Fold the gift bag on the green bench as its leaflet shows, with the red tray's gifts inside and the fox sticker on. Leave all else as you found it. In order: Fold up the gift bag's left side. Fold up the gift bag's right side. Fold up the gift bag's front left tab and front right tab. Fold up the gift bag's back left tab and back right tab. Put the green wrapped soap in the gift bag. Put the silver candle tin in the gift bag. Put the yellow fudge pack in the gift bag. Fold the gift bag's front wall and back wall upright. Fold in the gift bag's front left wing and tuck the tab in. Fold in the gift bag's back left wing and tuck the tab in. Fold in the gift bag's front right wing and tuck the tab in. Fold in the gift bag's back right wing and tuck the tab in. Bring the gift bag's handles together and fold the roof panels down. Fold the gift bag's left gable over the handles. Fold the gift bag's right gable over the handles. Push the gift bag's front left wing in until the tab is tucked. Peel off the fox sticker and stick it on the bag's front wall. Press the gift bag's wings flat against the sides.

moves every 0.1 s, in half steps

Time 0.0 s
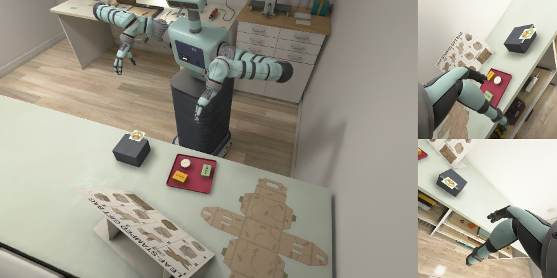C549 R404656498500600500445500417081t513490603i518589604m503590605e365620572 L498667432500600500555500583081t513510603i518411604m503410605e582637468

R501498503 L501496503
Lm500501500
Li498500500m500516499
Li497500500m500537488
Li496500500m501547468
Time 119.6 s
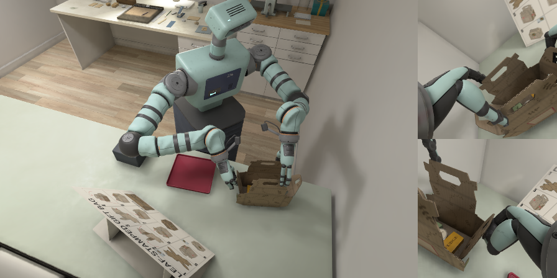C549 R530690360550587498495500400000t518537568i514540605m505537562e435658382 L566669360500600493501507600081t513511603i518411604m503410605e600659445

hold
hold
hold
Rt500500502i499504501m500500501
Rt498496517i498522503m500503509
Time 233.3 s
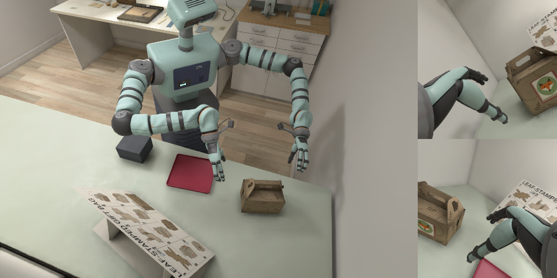C549 R516677368537592487486491401080t513493604i518585605m503586605e428644395 L587682377475576439493561579079t513507604i518415605m503415605e602646493

hold
L497496501
hold
hold
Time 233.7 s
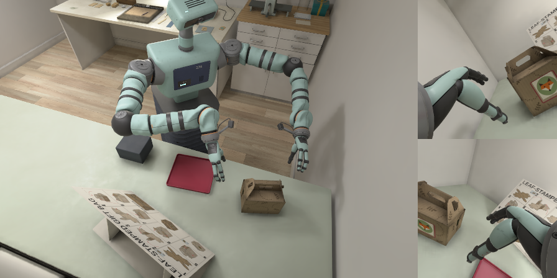C549 R516677368536592487486491401080t513493604i518585605m503586605e428644395 L587682377475576439493561579079t513507604i518415605m503415605e602646493

hold
hold
hold
hold
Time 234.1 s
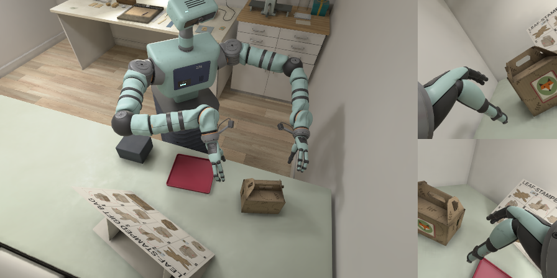C549 R516677368537592487486491401080t513493604i518585605m503586605e428644395 L587682377475576439493561579079t513507604i518415605m503415605e602646493

done
